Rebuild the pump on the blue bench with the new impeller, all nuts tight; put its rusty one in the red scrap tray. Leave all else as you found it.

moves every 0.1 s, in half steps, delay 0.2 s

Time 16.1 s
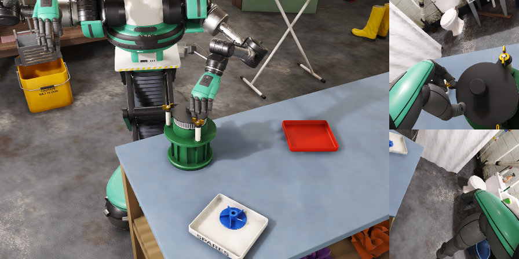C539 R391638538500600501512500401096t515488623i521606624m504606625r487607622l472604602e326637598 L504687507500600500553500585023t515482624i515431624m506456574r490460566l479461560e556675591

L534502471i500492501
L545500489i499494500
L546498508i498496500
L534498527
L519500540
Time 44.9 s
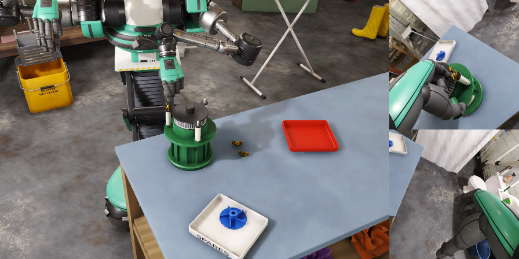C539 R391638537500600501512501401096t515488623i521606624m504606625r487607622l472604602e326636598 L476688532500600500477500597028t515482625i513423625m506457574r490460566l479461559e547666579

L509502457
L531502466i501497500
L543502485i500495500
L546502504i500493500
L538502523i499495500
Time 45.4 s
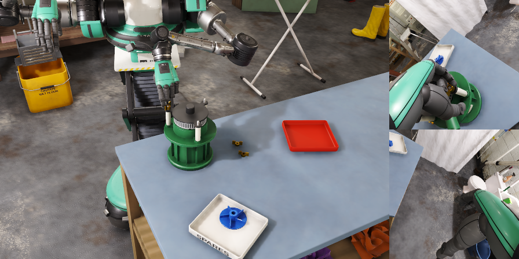C539 R390638537500600501512501401096t515488623i521606624m504606625r487607622l472604602e326636598 L475688524500600500478500598024t515482625i517430625m506457574r490460566l479461559e547665579

L525500538i498498500
L501498542
L481498537
L464500521i500505500
L458500503i500506500e468496473
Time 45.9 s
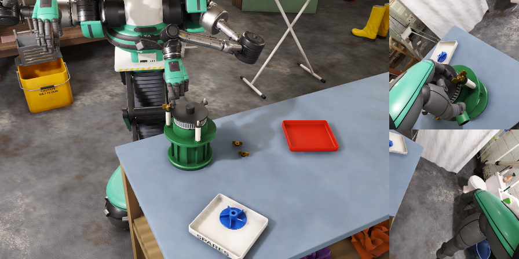C539 R391638537500600501512501401096t515488623i521606624m504606625r487607622l472604602e326636598 L481688531500600500477500597029t515482625i514419625m506457574r490460566l479461559e551666582

L459500483i501507500e468492471
L468498467i502505500
L491500459i501502500
L513498459i500499500
L532498472
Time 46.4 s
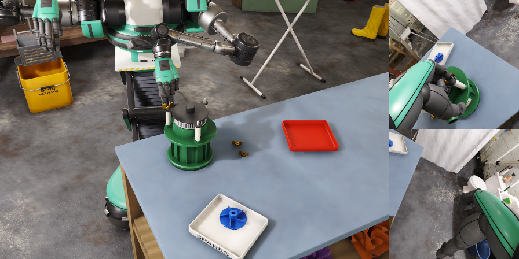C539 R391638537500600501512501401096t515488623i521606624m504606625r487607622l472604602e326636598 L472688528500600500477500597026t515482625i515426625m506457574r490460566l479461559e545665577

L541498487
L539500509
L528500522
L511502509
L495502486
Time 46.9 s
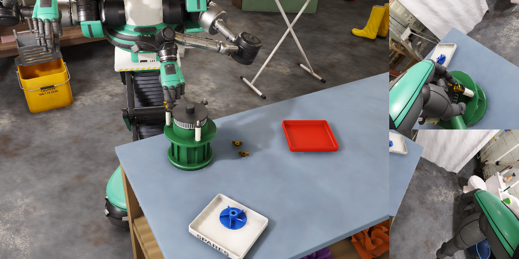C539 R391638537500600501512501401096t515488623i521606624m504606625r487607622l472604602e326636598 L480688525500600500477500597027t515482625i515424625m506457574r490460566l479461559e551665581

L488502473
L488502473
L491502483
hold
hold
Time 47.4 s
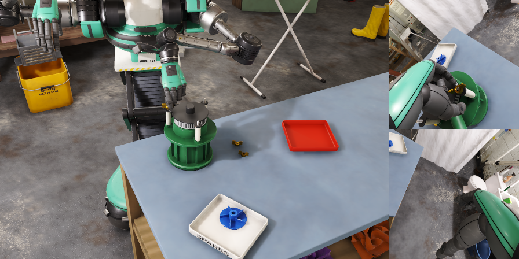C539 R391638537500600501512501401096t515488623i521606624m504606625r487607622l472604602e326636598 L479688521500600500477500597027t515482625i515424625m506457574r490460566l479461559e548665579

hold
hold
Lt500494500i500505500
hold
Li500505500
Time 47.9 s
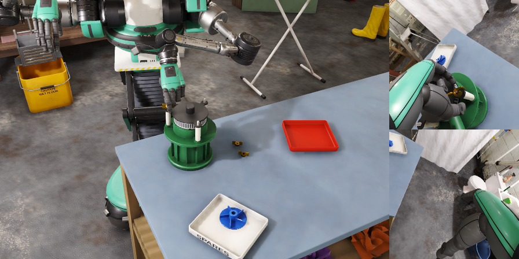C539 R391638537500600501512501401096t515488623i521606624m504606625r487607622l472604602e326636598 L479688521500600500477500597025t515481625i515425625m506457574r490460566l479461559e548665579

Lt500495500i500505500
Lt500495500i500505500
Lt500495500i500505500
Lt500495500i500505500
Lt500495500i500505500
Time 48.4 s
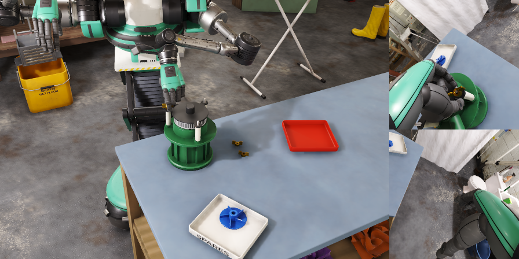C539 R391638537500600501512501401096t515488623i521606624m504606625r487607622l472604602e326636598 L479688521500600500477500597013t515473625i515433625m506457574r490460566l479461559e548665579

Lt499495500i500505500
Lt500495500i501505500
Lt500495500i500501500
Lt500497499i500504499
Lt501494498i501507498m500500497r500499498l500499498
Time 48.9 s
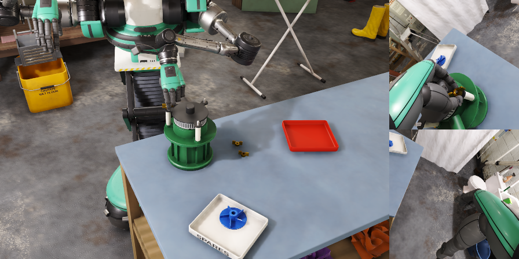C539 R391638537500600501512501401096t515488623i521606624m504606625r487607622l472604602e326636598 L479688521500600500477500597005t515467625i516438626m506457574r490460566l479461559e548665579

Lr500500497l501500497
L500492500t500493498i501508498m500500497l501500497
L500478502m500500497r500500497l500500498
L496466502t501493498m500500497r500500497l500500498
L486462501500504500500m500500497l500499498
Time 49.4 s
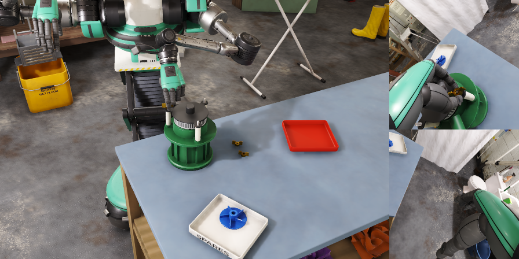C539 R391638537500600501512501401096t515488623i521606624m504606625r487607622l472604602e326636598 L479687521500600500477500597004t515467625i515439626m506456571r491460562l479461556e548664579

L468478498500508500500m500500497r499499498
L446504496500510500500e468494475
L432538497500512500500
L432570497500516500500
L440594497500518500500
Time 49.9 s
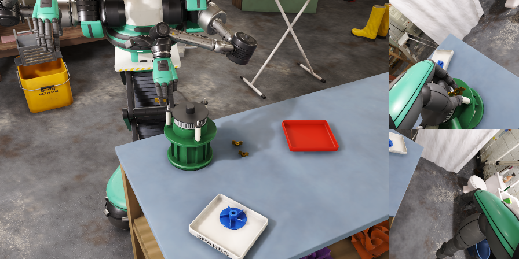C539 R391638537500600501512501401096t515488623i521606624m504606625r487607622l472604602e326637598 L469685520500600500484500599004t515467625i515439626m506456567r490459560l479460554e541663574

L450606498498518500500
L460612499498518500500
L468616500500520502500e495542516
L476616498500520502500e499538518
L484616499498518500500e500538520
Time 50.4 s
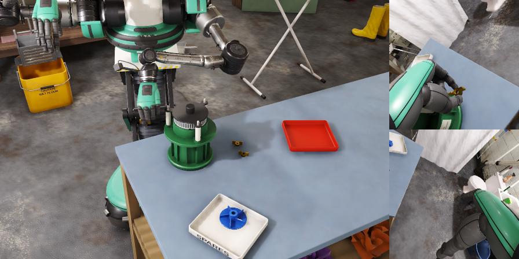C539 R391638537500600501512501401096t515488623i521606624m504606625r487607622l472604602e326637598 L457711520500600500500500600004t515467625i515439626m506456567r490459560l479460554e536674575

L492610499498516500500e498538520
L496592500498512500500e501532518
L500568500500508502500e501522514
L500544502
L502522500
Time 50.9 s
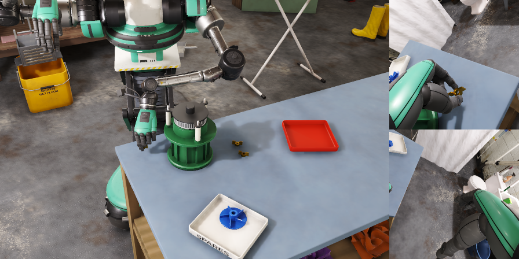C539 R391638537500600501512501401096t515488623i521606624m504606625r487607622l472604602e326636598 L454736520500600500512500599004t515467625i515439626m506456567r490459560l479460554e535682579

L500508500
hold
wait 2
Lt501496499i501504499
Lt500501500i500501500
Li500499500
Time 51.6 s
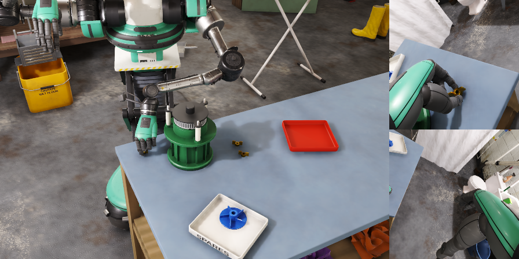C539 R391638537500600501512501401096t515488623i521606624m504606625r487607622l472604602e326636598 L454739520500600500513500599004t515467625i515439626m506456567r490459560l479460554e535683580

Lt500501500i500498500
Lt500501500i499497500
Lt500503500i499497500
Lt500505500i499494500m500500502r500500502l500500502
Ll500501504
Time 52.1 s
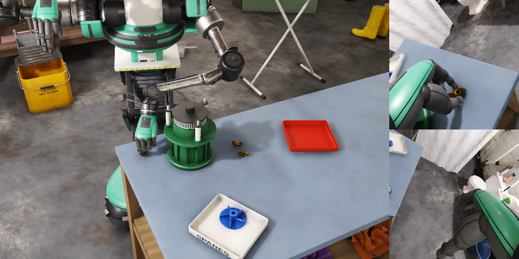C539 R391638537500600501512501401096t515488623i521606624m504606625r487607622l472604602e326636598 L454739520500600500512500599007t515469625i515437626m506456567r490459560l479460554e535683580

Li500497500m500500502
Lm500500502r500500502l501501503
Li500501500m500500502r500500502
Lm500500502r500500502
L500488500m500500502r500500502l500500501
L500468500m500500502r500500502
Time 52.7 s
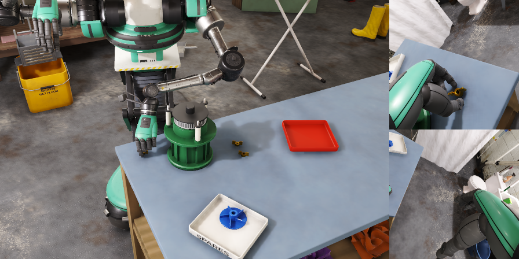C539 R391638537500600501512501401096t515488623i521606624m504606625r487607622l472604602e326636598 L454739520500600500512500599014t515474625i515432626m507456570r490459563l479461559e535683580

L502442500500498500500m500500502
L504422500500496500500m500500502r500500501
L510404501500492500500m500500502e507464483
L516392501500488498500e510456481
L524386500500486498500e511454485
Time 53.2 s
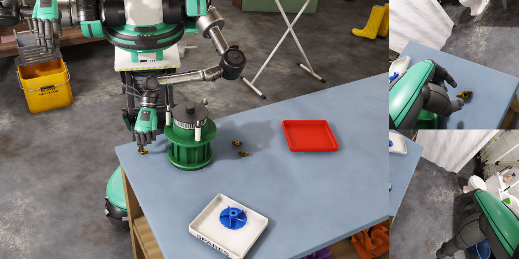C539 R391638537500600501512501401096t515488623i521606624m504606625r487607622l472604602e326636598 L455726520500600500511500599014t515474625i515432626m507457573r490460566l478461560e537678578

L532384498500488500500e515454489
L540388499500488500500e519454493
L550392498502486500500e520454496
L556394496502486500500
L564400497500488498500
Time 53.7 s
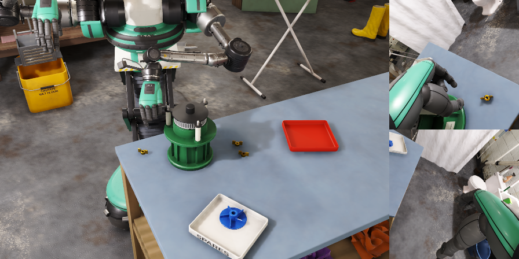C539 R391638537500600501512501401096t515488623i521606624m504606625r487607622l472604602e326637598 L462698519500600499499501600014t515474625i515433626m507457574r490460566l478461560e541667575

L574414498500488498500
L587434497500488500500
L593466495502488500500
L595498495502488500500
L585518497500490498500e548500548
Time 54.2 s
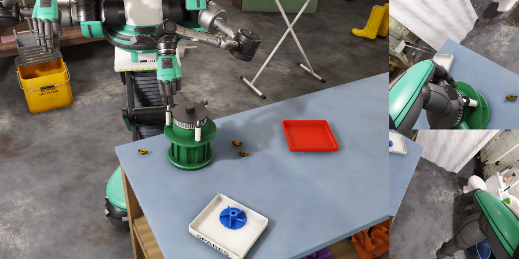C539 R391638537500600501512501401096t515488623i521606624m504606625r487607622l472604602e326637598 L481677519500600499488501599014t515474625i515433626m507457574r490460566l478461560e551659580

L566522497500492498500
L540514499
L518506499500498500500
L502500500
hold
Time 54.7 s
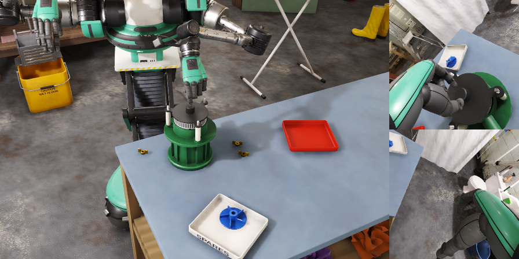C539 R391638537500600501512501401096t515488623i521606624m504606625r487607622l472604602e326636598 L498680518500600500482500598014t515474625i515433626m507457574r490460566l478461560e559660589

hold
L500516500t500501500i500499500
L502532500t500507500i500493500
L502540500
L502534500
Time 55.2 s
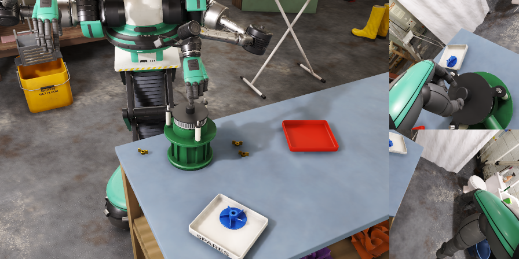C539 R391638537500600501512501401096t515488623i521606624m504606625r487607622l472604602e326636598 L497682518500600500482500598015t515474625i515432626m507457574r490460566l478461560e560661589

L500522500
hold
hold
hold
hold
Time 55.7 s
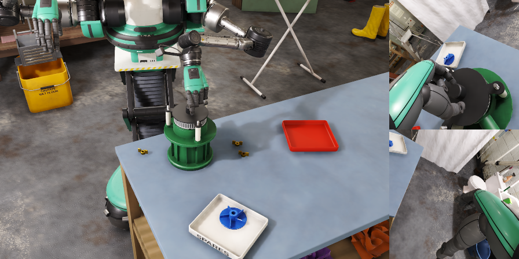C539 R391638537500600501512501401096t515488623i521606624m504606625r487607622l472604602e326636598 L498688518500600500482500598024t515480625i515426626m507457574r490460566l478461560e560663591

Lt500495500i500505500
Lt500493500i500507500
Lt500493500i500507500
Lt500494500i500508500
Lt500498499i500502499
Lt501492498i501510497l500500499
Lt502485496i503517495m500500497r500500497l501500497
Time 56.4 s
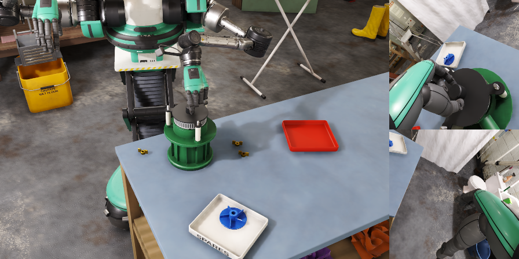C539 R391638537500600501512501401096t515488623i521606624m504606625r487607622l472604602e326636598 L498688518500600500482501598015t515474625i515431626m507457574r490460566l478461560e560663591

Lt502479494i504522493
L500496502m500500497r500500497l501499497
L500480502m500500497r500500497l501499497
L500460502m500500497
L504450504500502500500m500500497r500500497l500500498
L513452511
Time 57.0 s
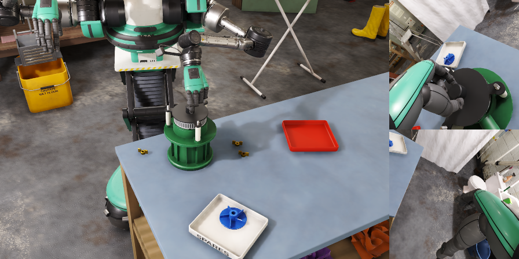C539 R391638537500600501512501401096t515488623i521606624m504606625r487607622l472604602e326636598 L498686518500600500481500598013t516473624i516433626m507456570r490460561l479460555e560662590

L536460525500504500500m500500497r500499497l500500498
L561468539500506500500
L582478552500508500500m500500497r500499498l500499498e559478589
L592486561500510500500e562472611
L591500563502510500500
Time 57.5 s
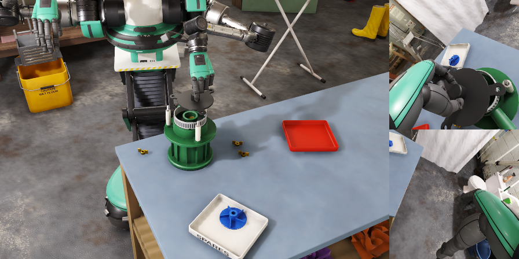C539 R391638537500600501512501401096t515488623i521606624m504606625r487607622l472604602e326636598 L506676523500600500485501599013t515473624i516433626m507456565r490459558l479460552e568658600

L590516561502510500500m500499499r500499499l500499499
L584536557502510500500
L580552554500510502500
L574566550500510502500
L569574547500508500500
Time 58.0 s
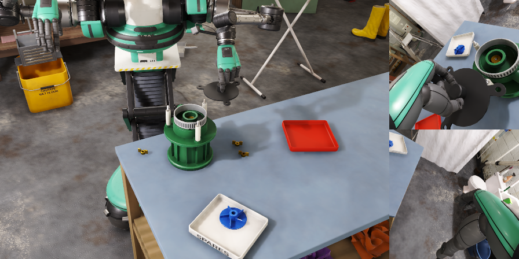C539 R391638537500600501512501401096t515488623i521606624m504606625r487607622l472604602e326637598 L529680538500600500494500600013t515473624i516433626m507455563r490458556l478458551e578648633

L563582543500508500500
L559586539500510500500t503480494i502521493r499499499
L555588536500510500500e487476543
L551590536500510500500
L552590534500510500500
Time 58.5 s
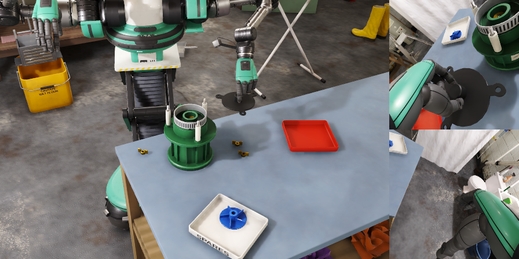C539 R391638537500600501512501401096t515488623i521606624m504606625r487607622l472604602e326637598 L545701549500600500502500600013t515473624i516433626m507455563r490457556l478458551e575637653

L552590534500508500500
L548590534500508500500
L542586531500508500500
L530574522500508500500
L517558511
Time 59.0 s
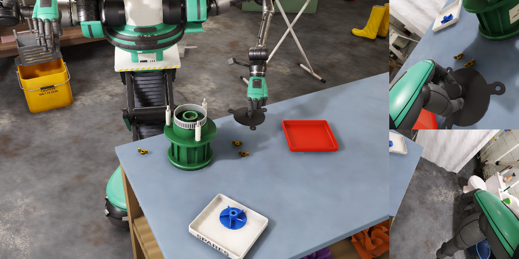C539 R391638537500600501512501401096t515488623i521606624m504606625r487607622l472604602e326637598 L558724558500600500510500599013t516473624i516433626m507455563r490457556l478458551e574636654

L506538504
L502524502
hold
L500502500
L500498500
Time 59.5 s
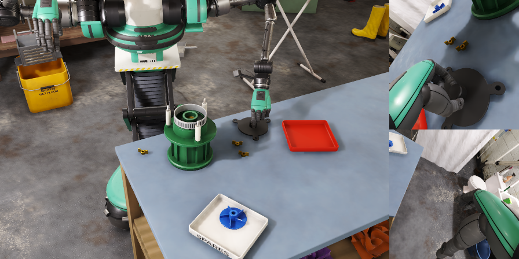C539 R391638537500600501512501401096t515488623i521606624m504606625r487607622l472604602e326637598 L561736560500600500513500599013t516473624i516433626m507455563r490457556l478458551e576639651

hold
hold
Lt501490497i501511497
Lt500501500i500501500
Li500499500
Lt500501500i500498500
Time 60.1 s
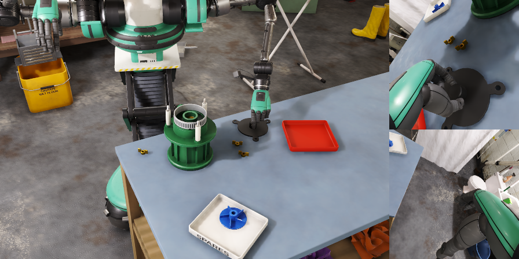C539 R391638537500600501512501401096t515488623i521606624m504606625r487607622l472604602e326637598 L561736560500600500513500599016t515475625i516432626m507455563r490457556l478458551e576639651

Lt500501500i500498500
L500500500t500502500i500497500
Lt500506500i500495500m500501504r500501504l500501503
Lt500505500i500497500m500500506
Lt500503500m500500506r500502507l501502506
Lm499500506l501501503
L500488500m499501505r500499503l500500503
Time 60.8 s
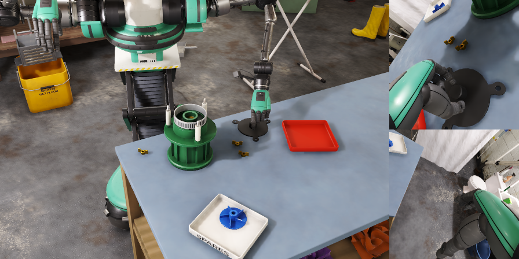C539 R391638537500600501512501401096t515488623i521606624m504606625r487607622l472604602e326637598 L561736560500600500513500599024t515480625i515427626m507456568r490458559l478459553e576639651

L500470500r500500502l500500502
L494452494500504500500m500500502r500500502
L483444485500510500500
L470438468500516500500r500500501l501500501
L454430450500522500500r500501501
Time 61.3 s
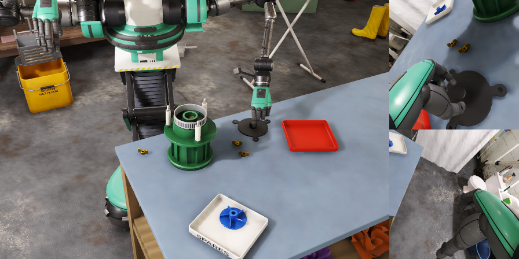C539 R391638537500600501512501401096t515488623i521606624m504606625r487607622l472604602e326637598 L561730559500600500514500599024t515481625i516427626m506457574r490459564l478460558e575636653

L441424437500526500500
L437424431500526500500l500501501
L437426429500526500500
L435428429500526500500
L433430429500526500500
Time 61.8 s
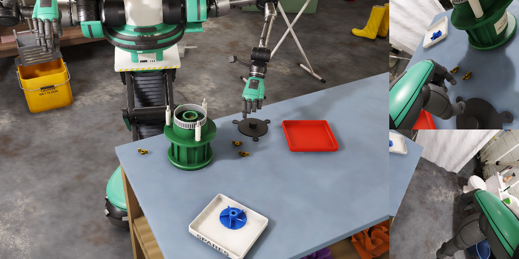C539 R391638537500600501512501401096t515488623i521606624m504606625r487607622l472604602e326637598 L548712545500600500534500594024t515480625i516427626m506457574r490460566l478461559e577643645

L431432428500526500500
L431434426500526502500e490546397
L430436424500526500500e481536388
L430438422500526500500
L428444424500526500500
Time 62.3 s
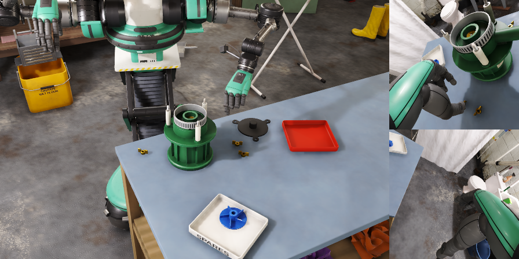C539 R391638537500600501512501401096t515488623i521606624m504606625r487607622l472604602e326636598 L531695527500600501554500584024t515480625i516427626m506457574r490460566l478461560e576656621

L426448422498526500500
L424456420498526500500
L430474424498524500500
L439498437498522500500
L457520457498518500500
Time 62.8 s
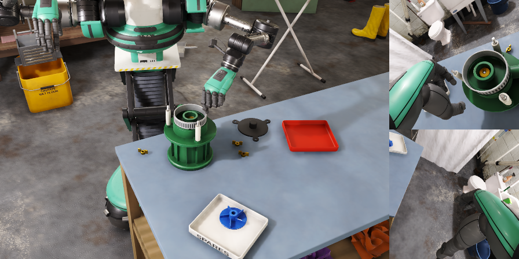C539 R391638537500600501512501401096t515488623i521606624m504606625r487607622l472604602e326636598 L512682508500600501572500569024t515480625i516427626m506457574r490460566l478461560e562659592

L476536476500514500500
L491534489500508500500
hold
hold
hold
